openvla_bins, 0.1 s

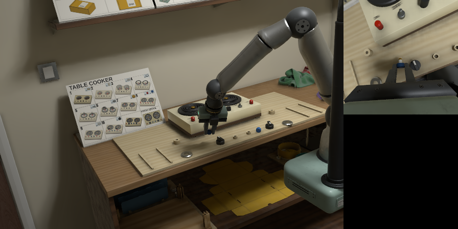R 155 68 1473, -5 72 69, 99 -4 11, 20. Base. Camera 690, -11 -93 -36

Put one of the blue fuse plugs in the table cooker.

130 123 133 115 131 132 1 128 128 128
